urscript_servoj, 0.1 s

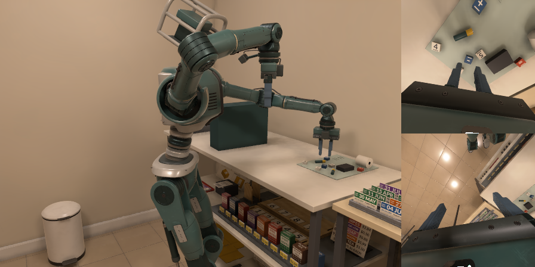R joints 147 55 -116 115 -53 98 -124, 343 -237 396, 0 0 -100, 0 100 0, 110. L joints 73 24 -76 47 74 -85 -85, 614 242 78, 0 -1 -100, 96 -29 0, 30. Torso joints 471. Base. Camera 343 -1345 562, -19 95 -24, 98 19 -2
servoj([2.5649, 0.9569, -2.0242, 2.0157, -0.9238, 1.7042, -2.1692]) # right
rq_move(0) # right
servoj([1.2803, 0.4211, -1.3214, 0.8272, 1.2994, -1.4827, -1.4847]) # left
rq_move(185) # left
set_torso([0.471])
set_base([0.000, 0.000, 0.0000])

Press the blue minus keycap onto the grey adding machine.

servoj([2.5647, 0.9581, -2.0244, 2.0158, -0.9237, 1.7042, -2.1697]) # right
servoj([1.2630, 0.4117, -1.3299, 0.8132, 1.2878, -1.4504, -1.6080]) # left
set_base([0.000, 0.000, 0.0001])
